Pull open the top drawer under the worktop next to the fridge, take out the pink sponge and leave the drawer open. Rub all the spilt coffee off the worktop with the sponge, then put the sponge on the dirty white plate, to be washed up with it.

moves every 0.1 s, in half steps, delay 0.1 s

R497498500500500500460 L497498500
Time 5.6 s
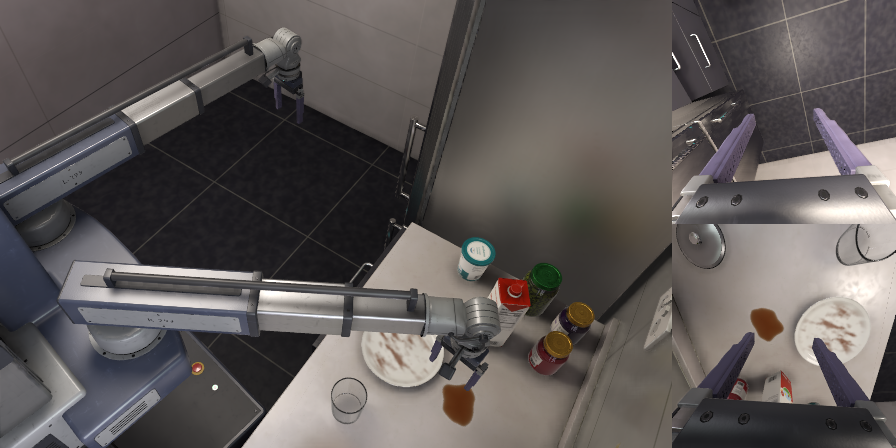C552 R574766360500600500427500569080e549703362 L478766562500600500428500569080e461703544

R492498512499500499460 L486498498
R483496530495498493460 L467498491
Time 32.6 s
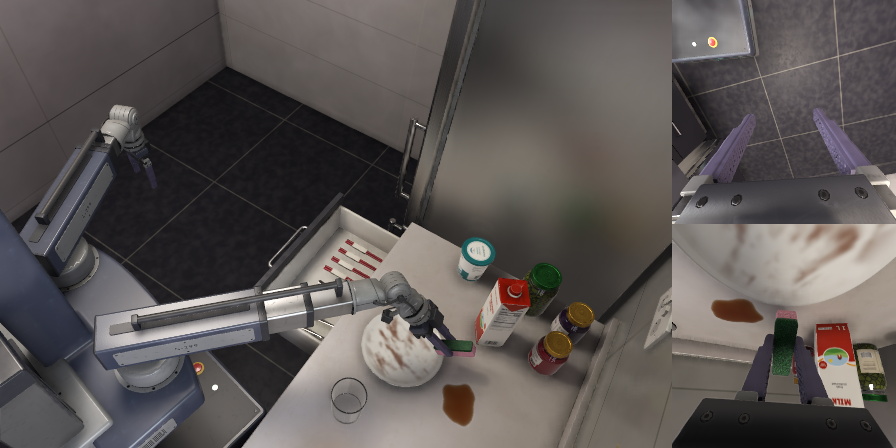C552 R586792382561575474539500592026e523745393 L368808530500600500428500569080e363745506

R529522439508528515500
R530538456514516526500
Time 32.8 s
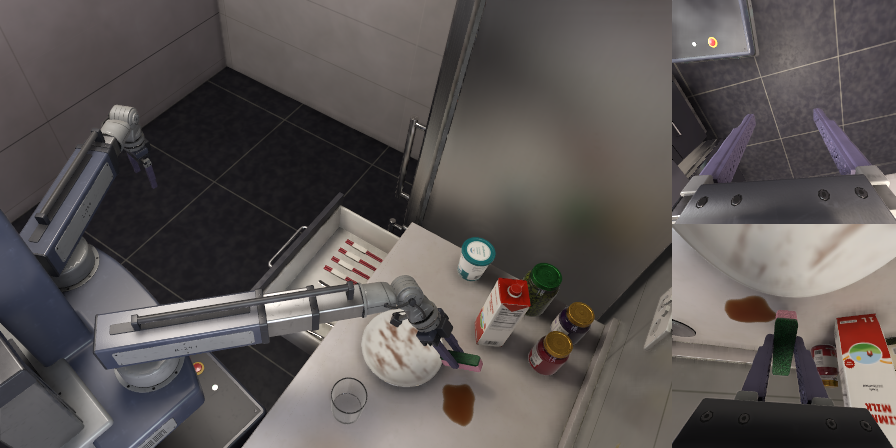C552 R589794376555577469549500587026e530745391 L368808530500600500428500569080e363745506

R527546471520506532500
R525544479523502535500
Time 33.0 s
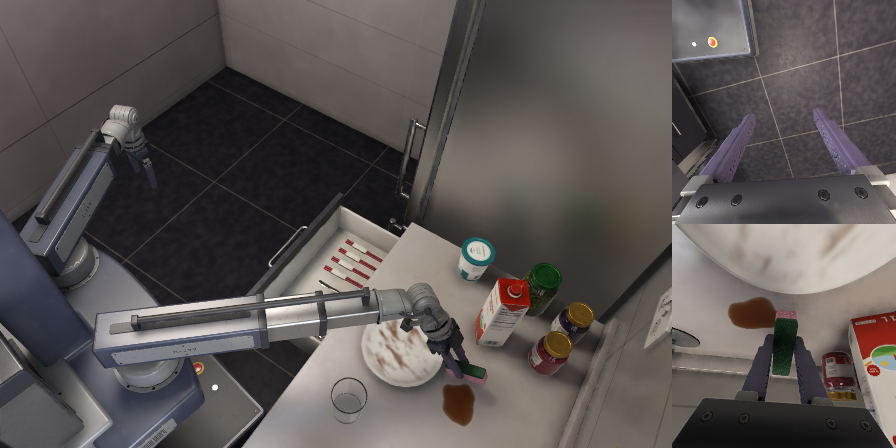C552 R592799373545585473552500586026e539745386 L368808530500600500428500569080e363745506

R519538485523500535500
R515532487521500533500
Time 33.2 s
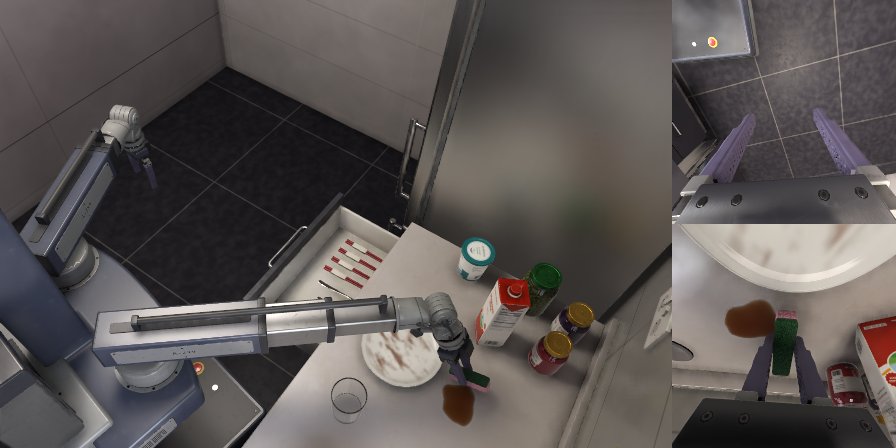C552 R594803371535591480552499586026e547745382 L368808530500600500428500569080e363745506

R511524491517500529500
R507516495515500525500
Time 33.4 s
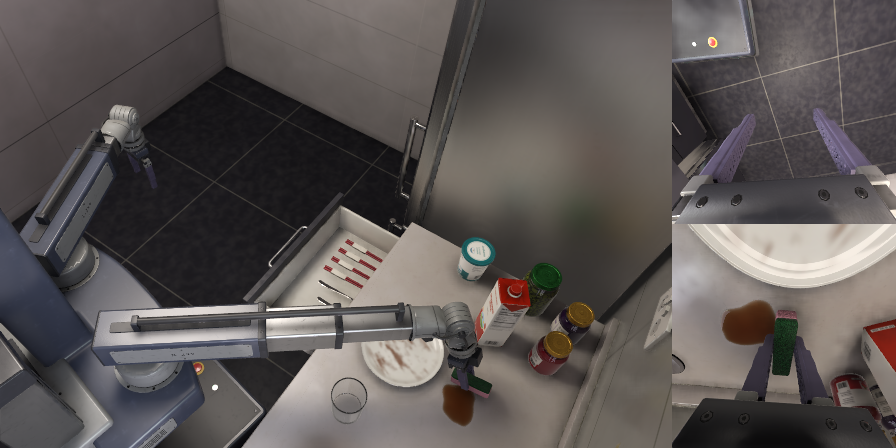C552 R595805370525596485552500586026e555745378 L368808530500600500428500569080e363745506

R503508497511500518500
R500504500506500511500
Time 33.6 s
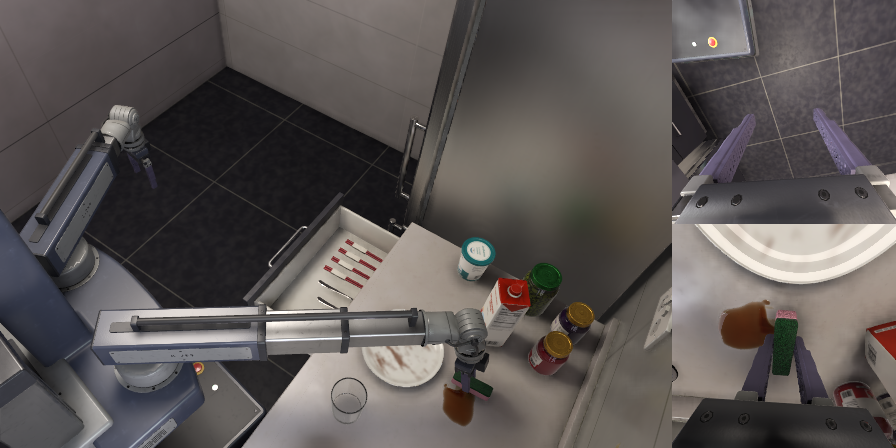C552 R596807370518598490552500586026e560745375 L367808530500600500428500569080e363745506

hold
hold
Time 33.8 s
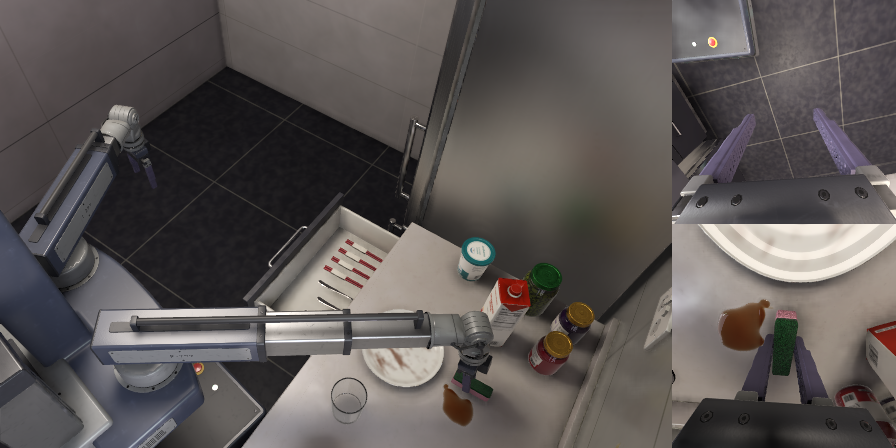C552 R596807370517598490552500586026e561745375 L367808530500600500428500569080e363745506

R492500488
R483500474
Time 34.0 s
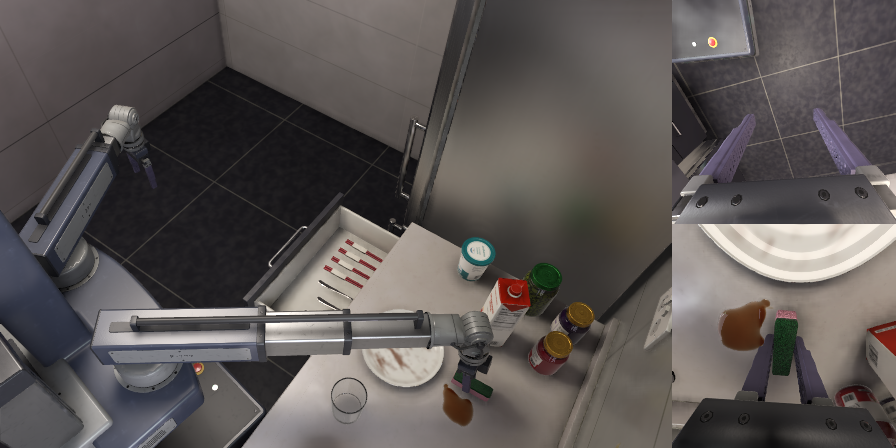C552 R596807370517598490551500586026e561745375 L367808530500600500428500569080e363745506

R468500452
R462500438
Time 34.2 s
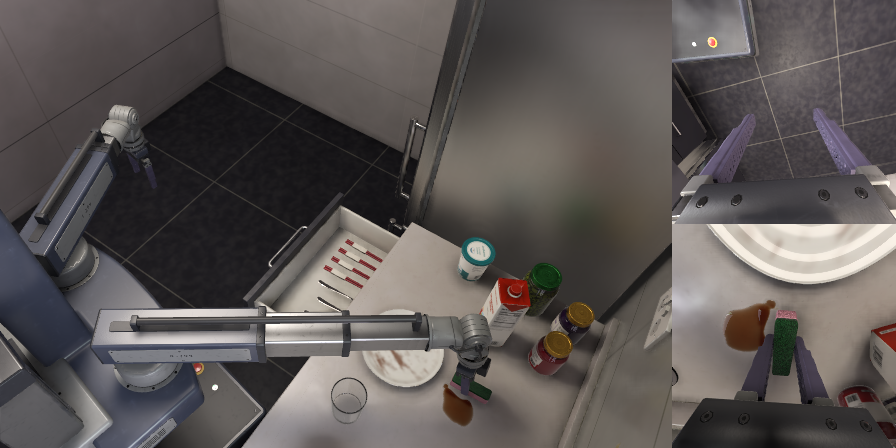C552 R593807366517598490551500586027e558745371 L367808531500600500427500569080e363745506

R459500432
R459500432
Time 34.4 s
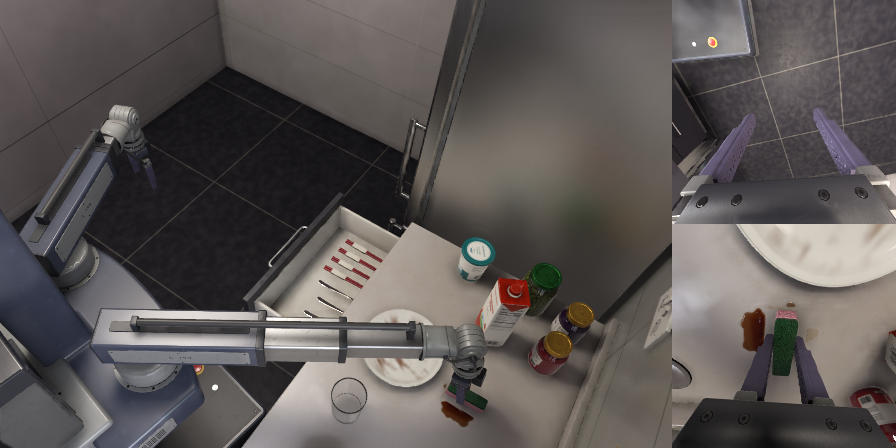C552 R590807359516598490552500586027e554745366 L367808530500600500428500569080e363745506

R458498434
R457498435500500500500
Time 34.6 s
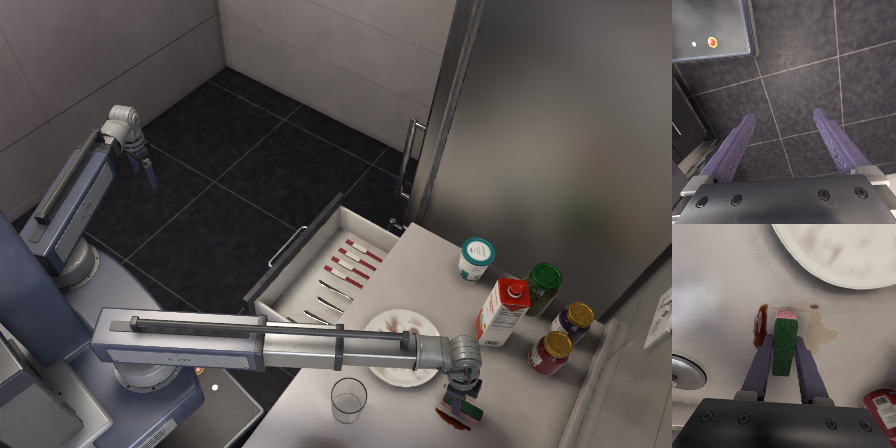C552 R586807353516598490551500586027e551745360 L368808530500600500428500569080e363745506

R452498455
R454498482
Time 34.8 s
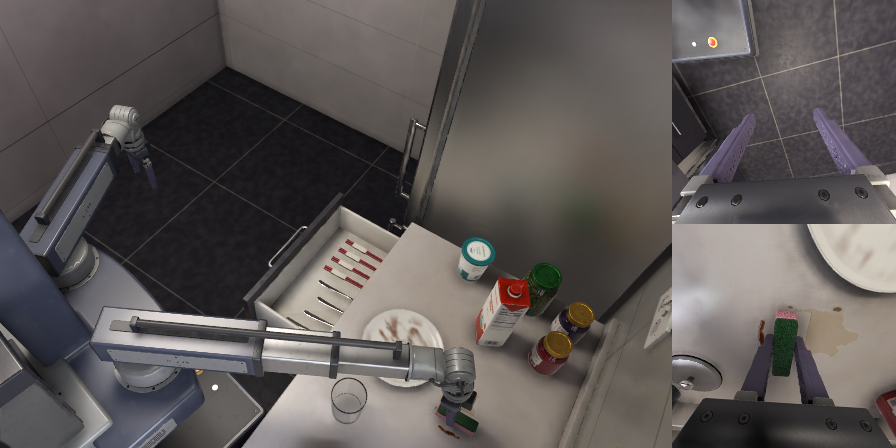C552 R582807348517598491551499586027e546745356 L368808530500600500428500569080e363745506

R478498518499500501500
R509498549
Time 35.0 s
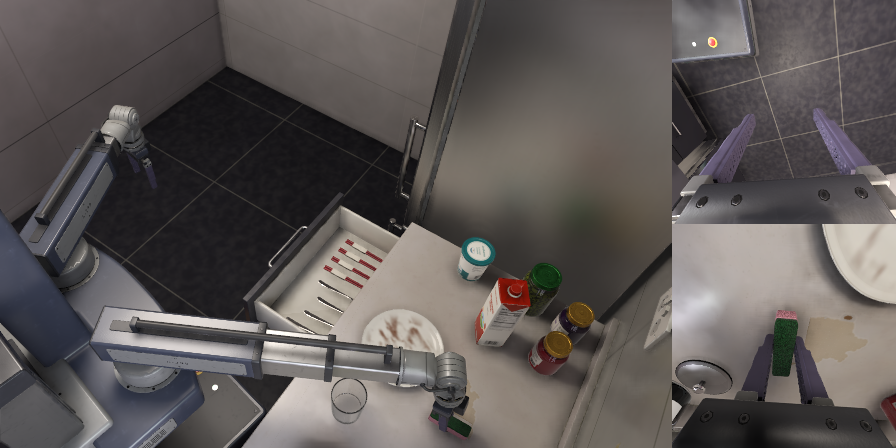C552 R578807348516598491551500586026e543745356 L367808530500600500428500569080e363745506

R532498565
R539498569
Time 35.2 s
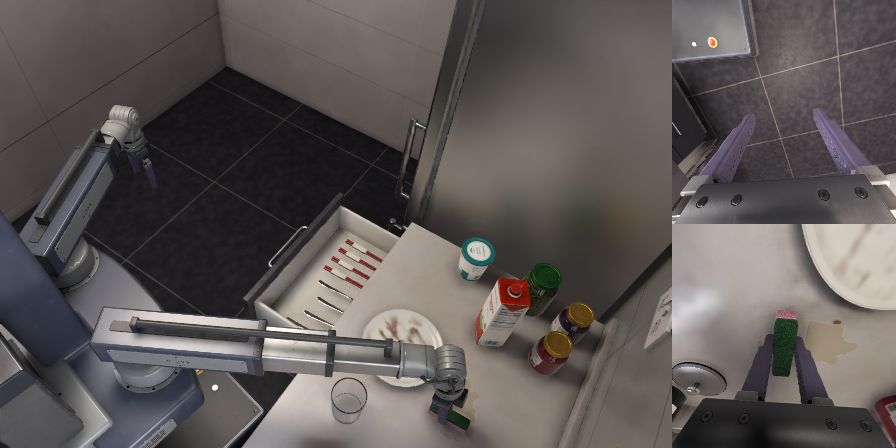C552 R581807354516598490551500586026e546745362 L368808530500600500428500569080e363745506

R542498566
R542498566 L500498500
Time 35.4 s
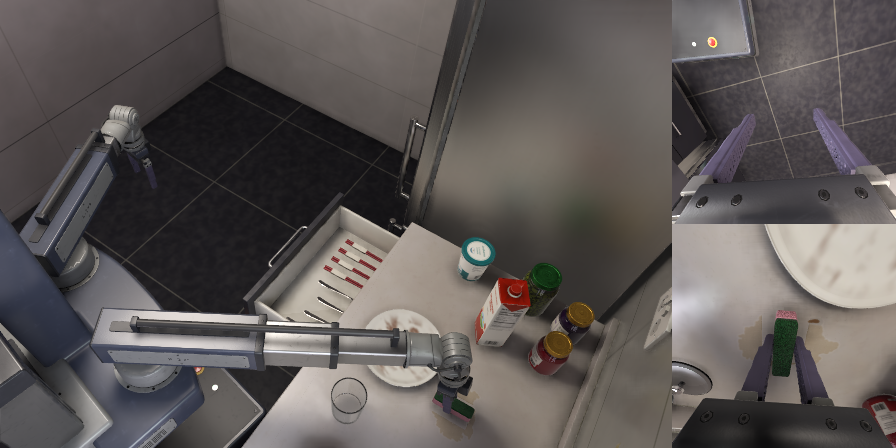C552 R585807361516598490552500586026e550745367 L368808530500600500428500569080e363745506

R542498566
R538498562
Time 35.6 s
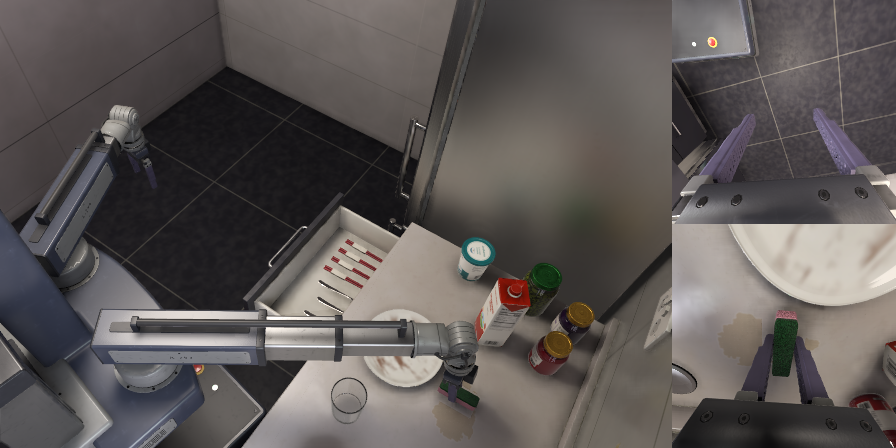C552 R589807367516598490552500586026e554745373 L368808530500600500428500569080e363745506

R533498553
R524498539
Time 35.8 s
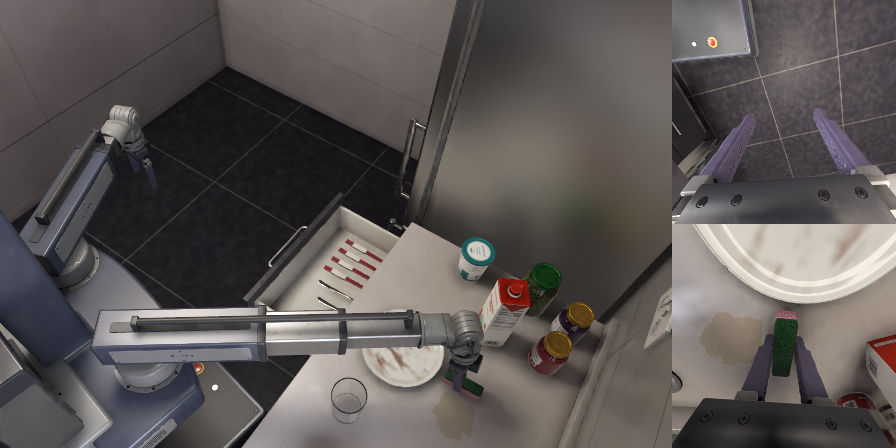C552 R592807373516598490551500586026e557745377 L368808530500600500427500569080e363745506

R514498524
hold
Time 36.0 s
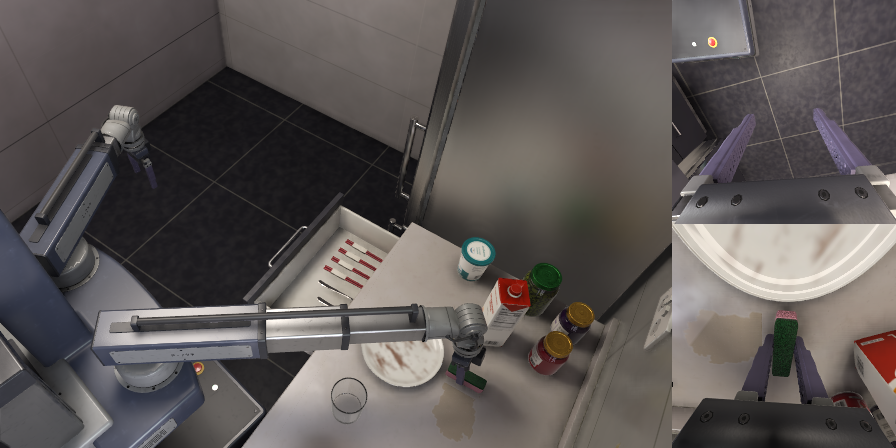C552 R593807376516598490551500586026e559745380 L368808530500600500427500569080e363745506

hold
hold
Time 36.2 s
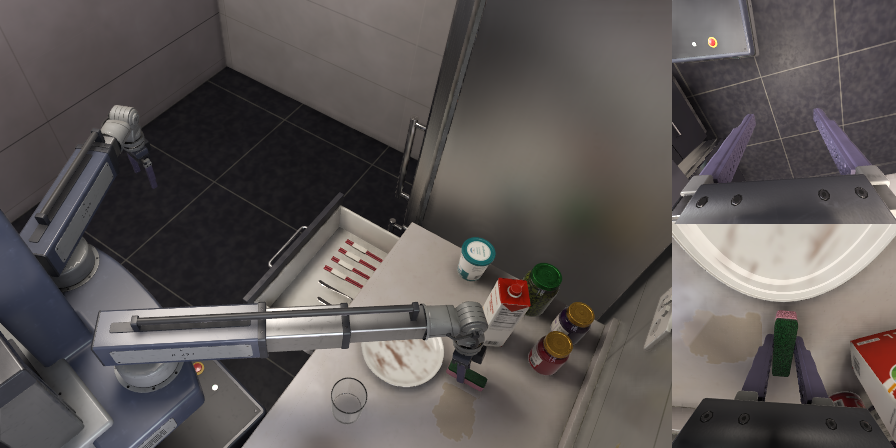C552 R594807376516598490551500586026e559745380 L368808530500600500427500569080e363745506

hold
R500494500 L500494500
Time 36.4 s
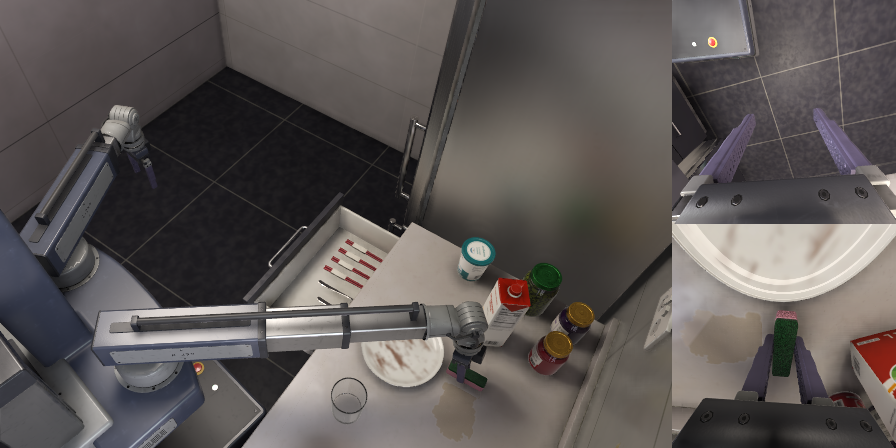C552 R594807376516598490551500586026e559745380 L368808530500600500427500569080e363745506

R500488500 L500488500
R500488500 L500488500
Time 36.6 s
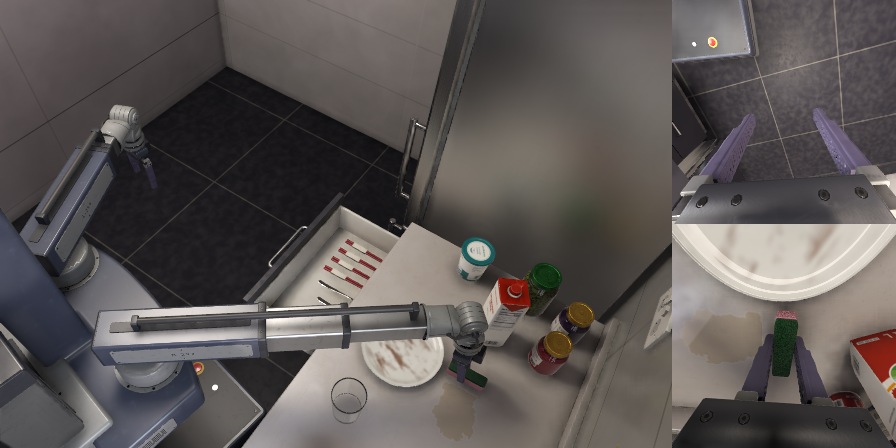C552 R594806376516598491551500586026e559745380 L368807530500600500427500569080e363745506

hold
hold
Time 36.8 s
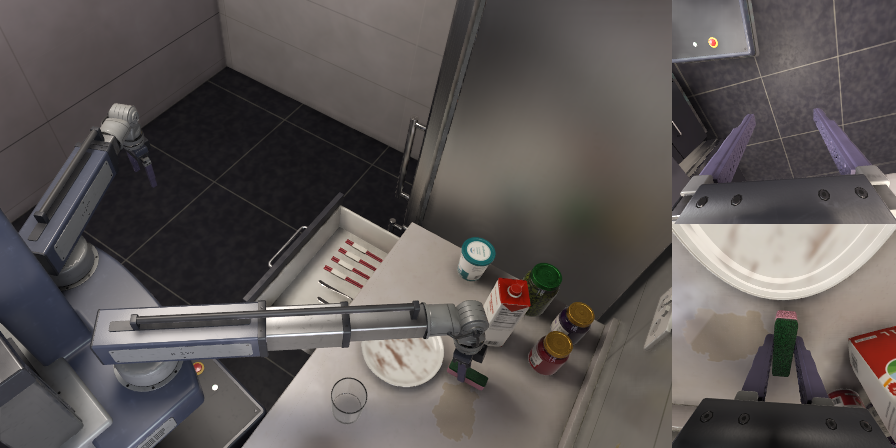C552 R594806376516598491551500586026e559744380 L368807530500600500428500569080e363744506

hold
R499494499495500493500
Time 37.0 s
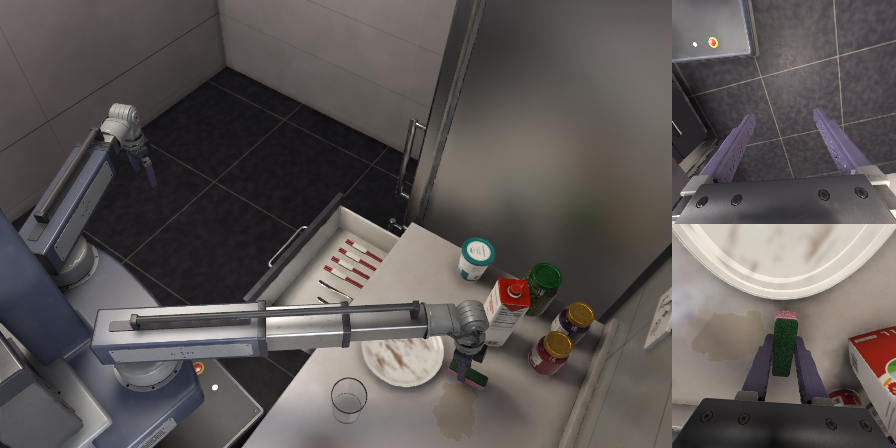C552 R594806376516598491551500586026e559744380 L368807530500600500428500569080e363744506

R497488500490500485500
R496480502485500475500
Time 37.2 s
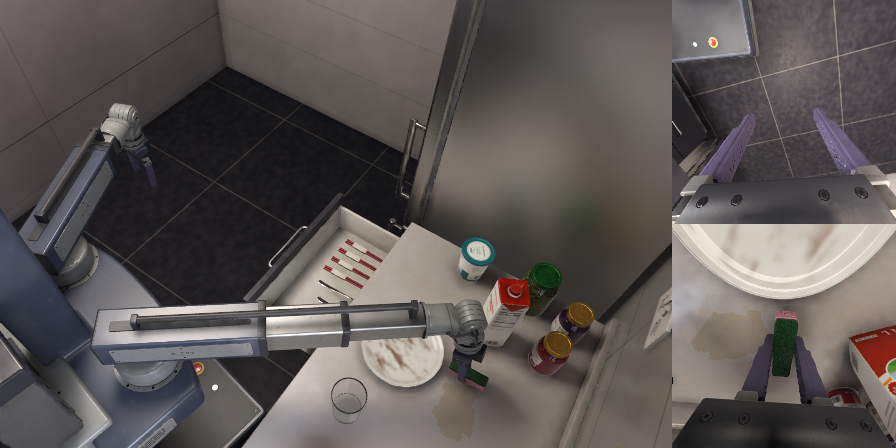C552 R594805376520597488552500586026e556744381 L368807530500600500428500569080e363744506

R497472503482500470500
R496466502479500467500
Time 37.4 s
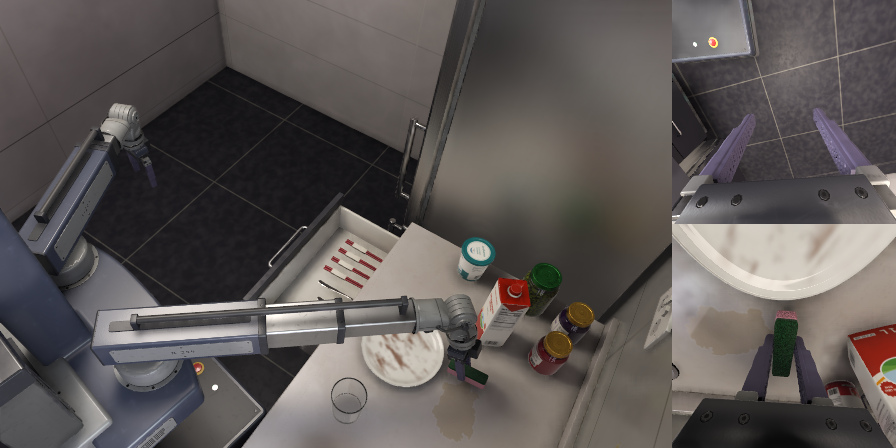C552 R593803376530594482551500586026e550744384 L368807530500600500428500569080e364744506

R494460503477500465500
R490454505477500465500
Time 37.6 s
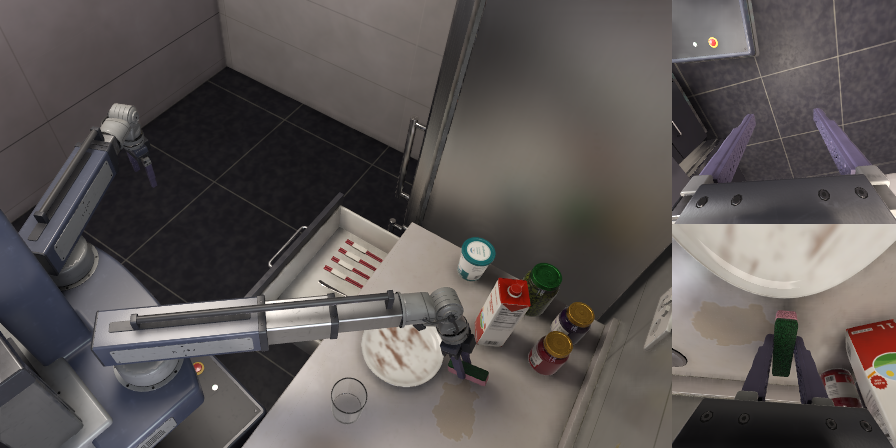C552 R593799376541588475551500586026e543744388 L368807530500600500428500569080e364744506

R483452509480500465500
R460456523485500472500
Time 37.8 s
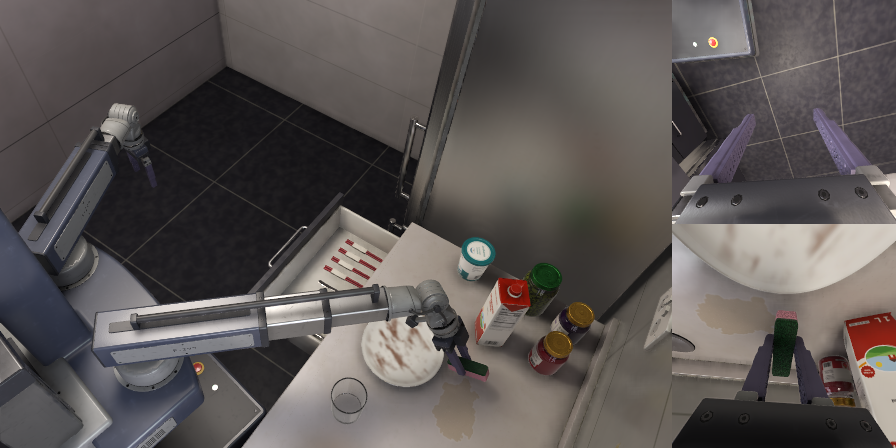C552 R591795377551581470552500586026e535744391 L368807530500600500428500569080e364744506

R433468536488500481500
R412480544
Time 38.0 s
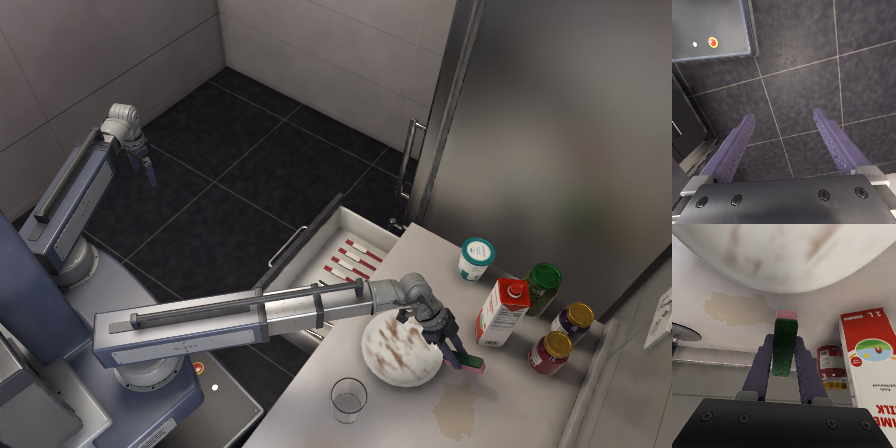C552 R585791380556575466551500586026e526744395 L368807530500600500428500569080e364744506

R404492547
R401498548500500500500
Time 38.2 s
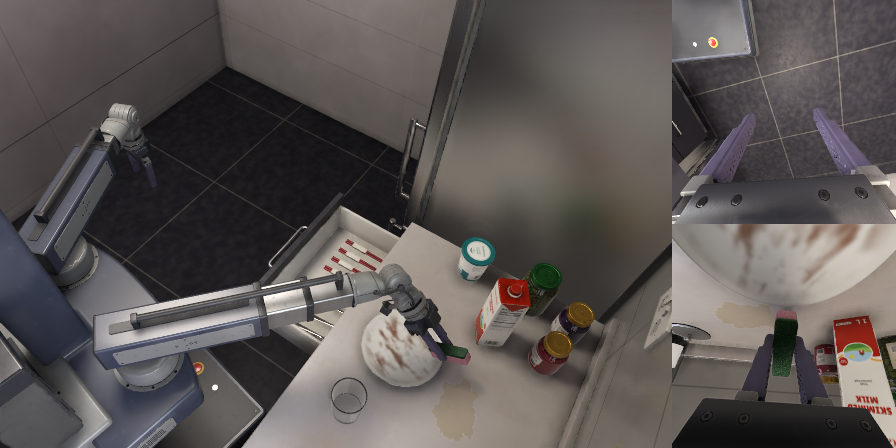C552 R576790385558574465551500586026e516744399 L368807530500600500428500569080e364744506

R403502549501500501500
R417516543507500510500
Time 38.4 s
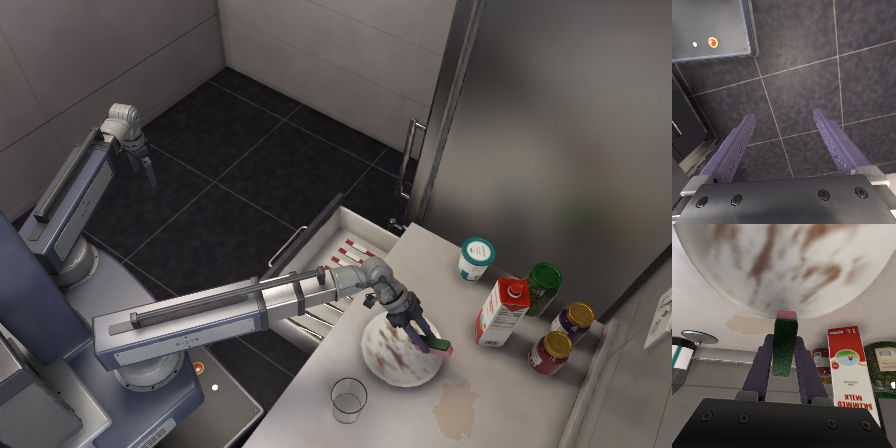C552 R566790389558574466551500586026e506744402 L368807530500600500428500569080e364744506

R435530532512500519500
R464542518517500529500
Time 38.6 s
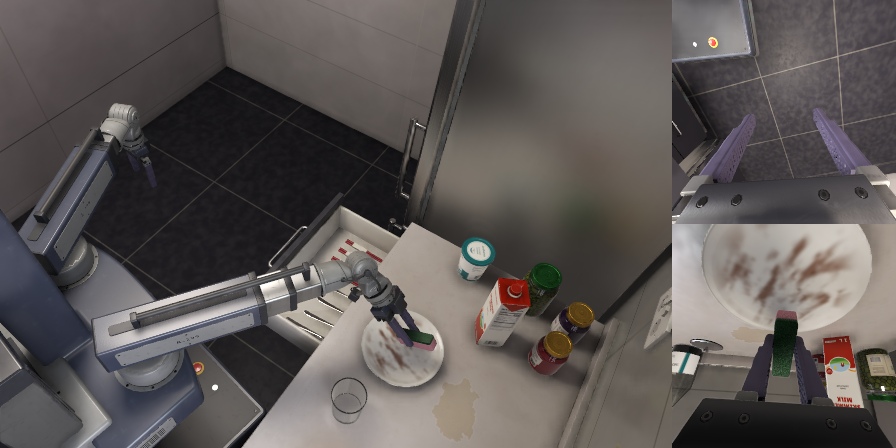C552 R559793392554578468552500586026e502744403 L368807530500600500428500569080e364744506

R486544509520500532500
R499544501523500535500
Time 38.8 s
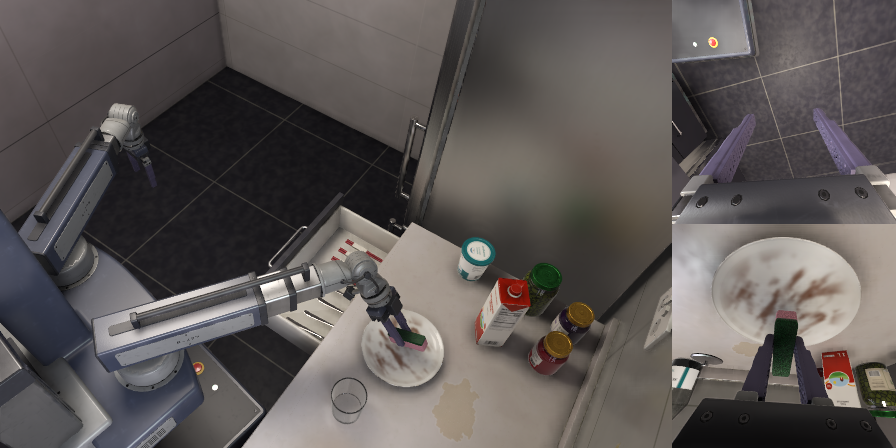C552 R557797394545585473552500586026e505744402 L368807530500600500428500569080e363744506

R500538500521500533500
R500530500520500532500
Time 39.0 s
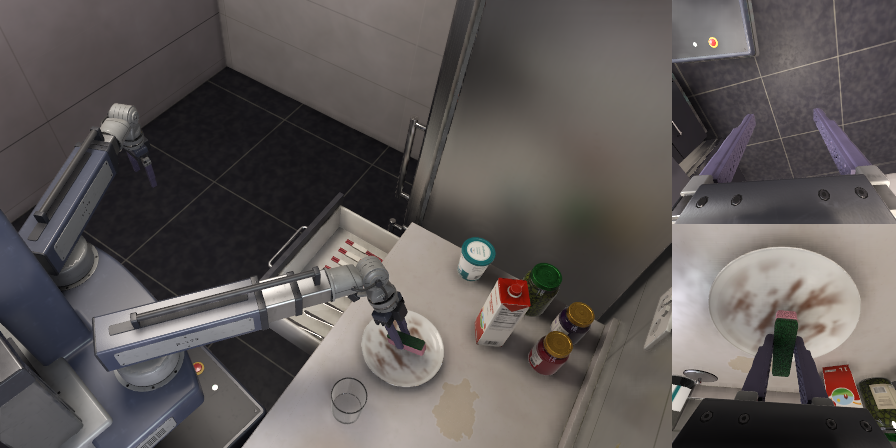C552 R557801394534592480552500586026e511744399 L368807530500600500428500569080e363744506

R500522500517500526500
R501512499512500519500
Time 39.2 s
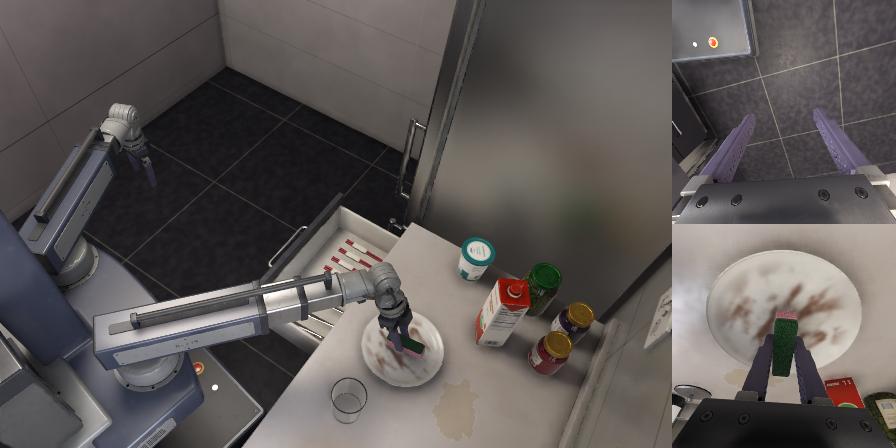C552 R557804394525596485552500586026e517744397 L368807530500600500427500569080e363744506

R501506499508500512500
hold
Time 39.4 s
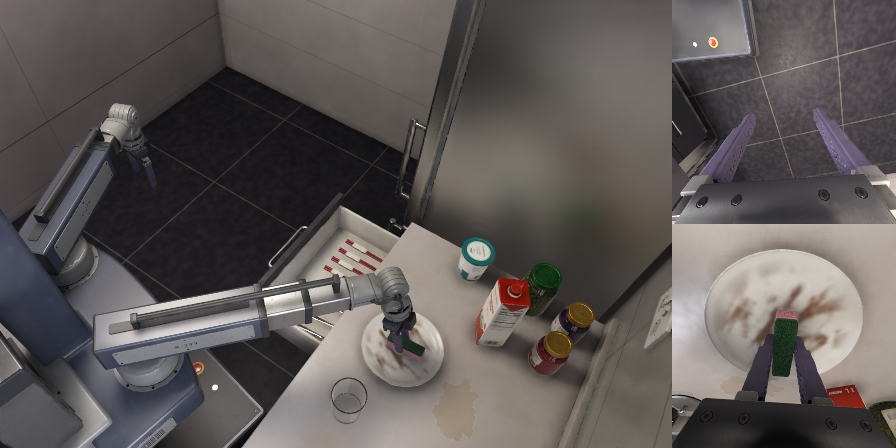C552 R557805393520597488552500586026e520744395 L368807530500600500427500569080e363744506

hold
hold
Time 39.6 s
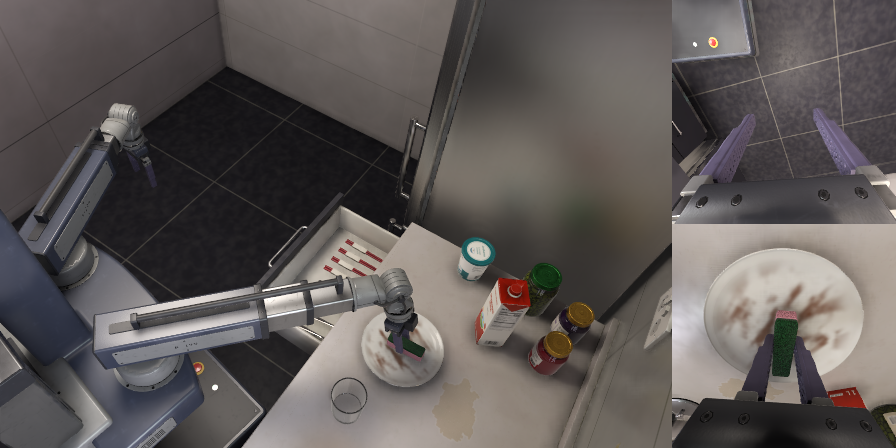C552 R557805393520597488552500586026e521744395 L368807530500600500428500569080e363744506

R500498500500500500540
R500498500500500500540
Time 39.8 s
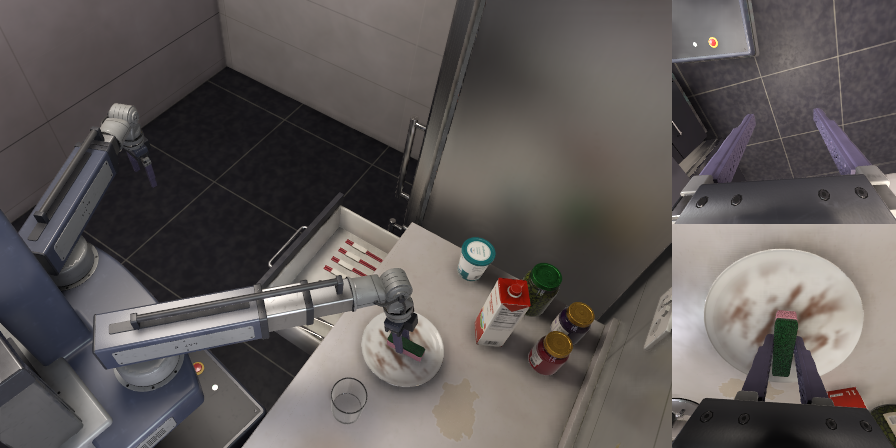C552 R557805393520597488552500586026e520744395 L368807530500600500428500569080e363744506

R500498500500500500540
R500498500500500500540
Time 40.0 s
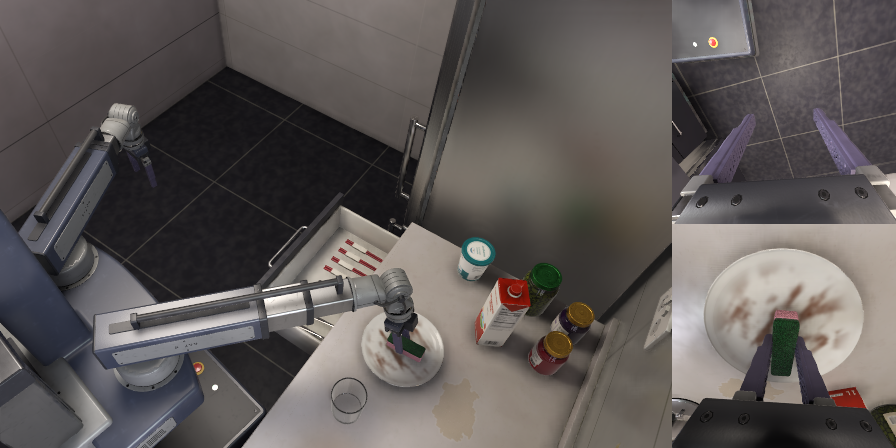C552 R557805393520597488552500586038e521744395 L368807530500600500428500569080e363744506

R500498500500500500540
R500498500500500500534
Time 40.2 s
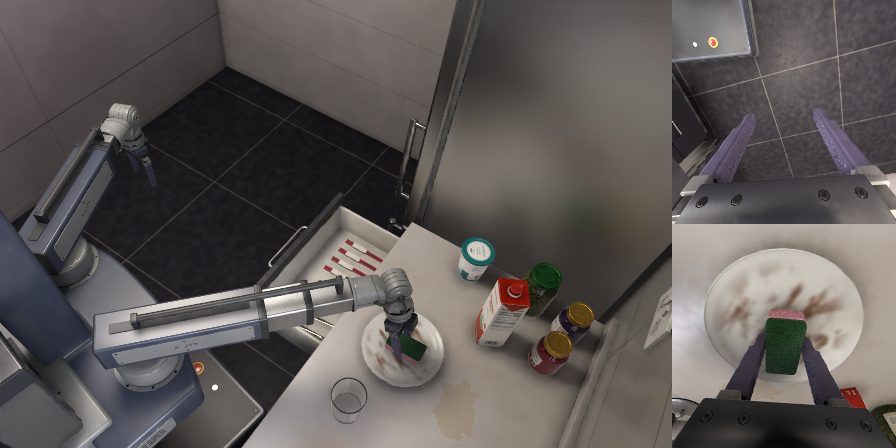C552 R557805393520597488552500586056e521744395 L368807530500600500428500569080e363744506

R499496501499500499500
R499494501497500494500
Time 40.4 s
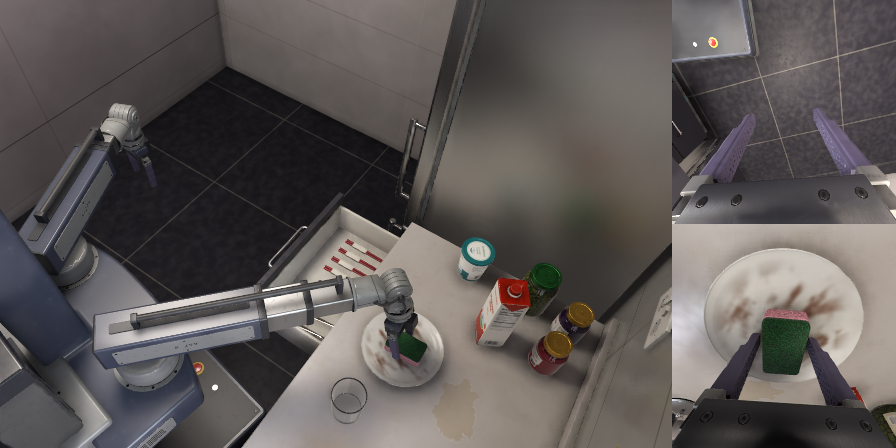C552 R557805393520597488552500586074e520744395 L368807530500600500428500569080e363744506

R499490501494500489500
R497486500490500485500
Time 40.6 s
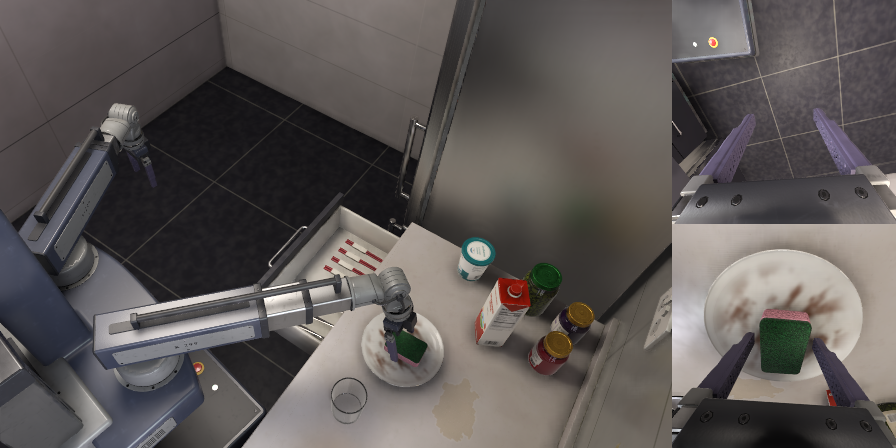C552 R557804394523596486552500586080e518744396 L368807530500600500428500569080e363744506

R494478503485500478500
R492470506482500470500
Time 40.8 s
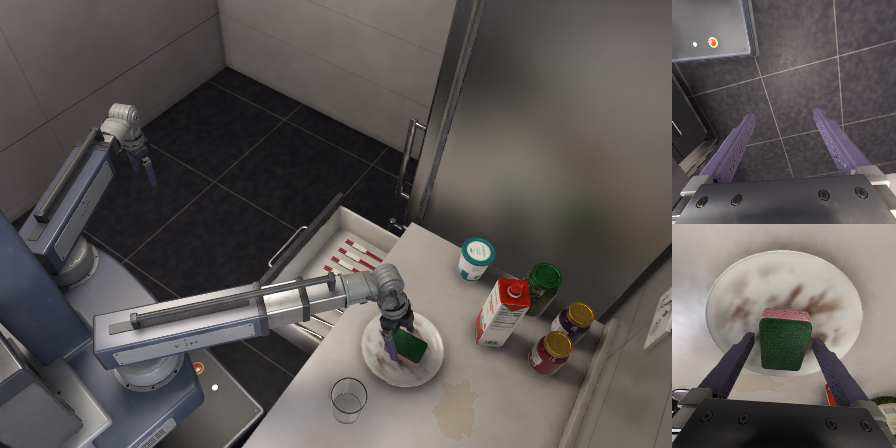C552 R557803394530594482552500586080e514744398 L368807530500600500428500569080e363744506

R483462509480500468500
R475458515480500468500
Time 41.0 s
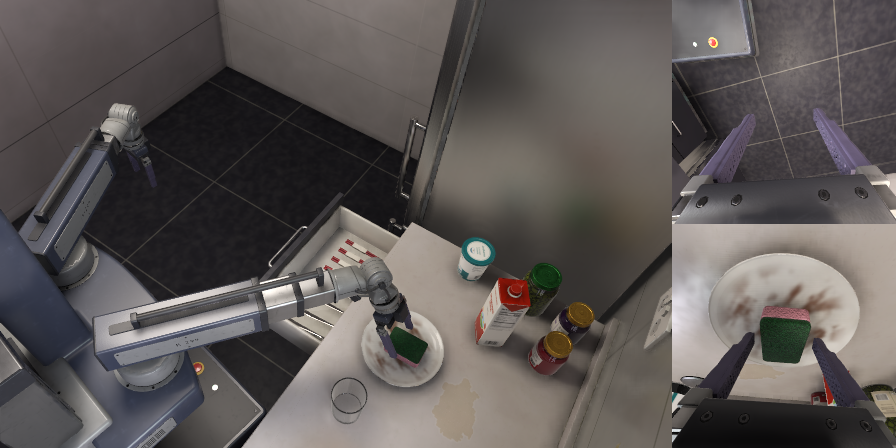C552 R555799395540588476552500586080e506744402 L368807530500600500428500569080e363744506

R461460524482500472500
R452464532486500476500
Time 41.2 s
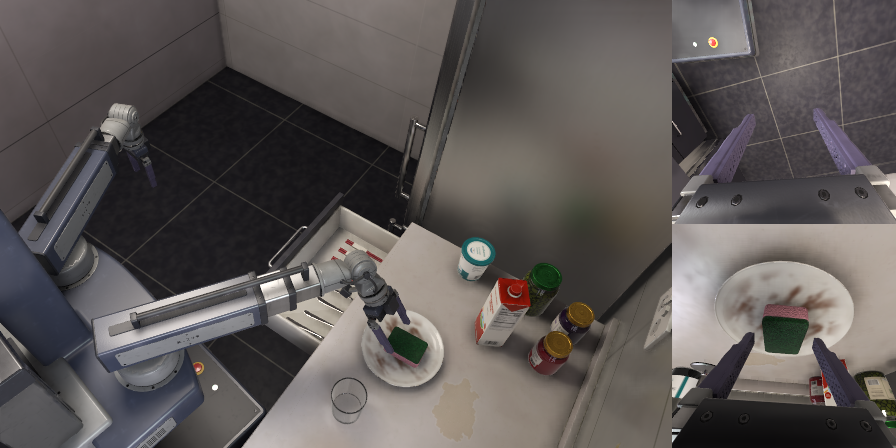C552 R552795397549582470552500586080e498744405 L368807530500600500428500569080e364744506

R456474527491500483500
R468484520
